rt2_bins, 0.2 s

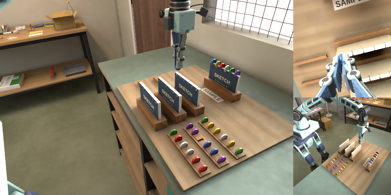R 668 99 161, 0 0 -100, -19 -98 0, 4. Base. Camera 212 -377 457, 45 70 -56, 81 -58 -7

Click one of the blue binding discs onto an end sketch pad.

0 128 128 125 128 128 128 255 128 128 128
